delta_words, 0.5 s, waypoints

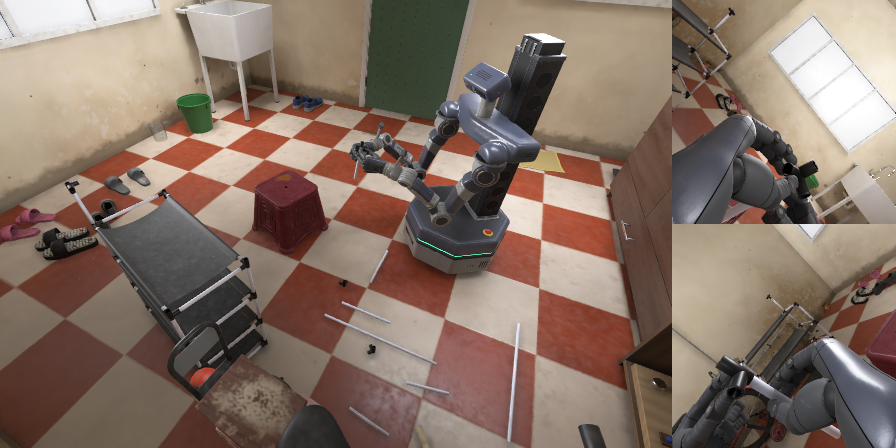R 114 805 1356, -12 4 -99, -99 -8 12, 7, tips 18 33 124, 25 55 125, 7 56 125, -10 43 56, -22 42 51. L 131 753 1325, -37 -7 93, 92 10 38, 7, tips 15 -34 124, 24 -58 126, 6 -54 125, -10 -41 57, -22 -41 51. Base. Camera 1392, 1 67 74, 100 -1 0

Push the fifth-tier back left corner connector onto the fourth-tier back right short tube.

R left 1 down 3 away 1 tipaway 0 close 7t503519493i496488494m499493497r500500500l501499500 L right 4 up 22 near 2 tipaway 0 close 7t503479492i497512495m499509495r500499499l500500500 B500500500
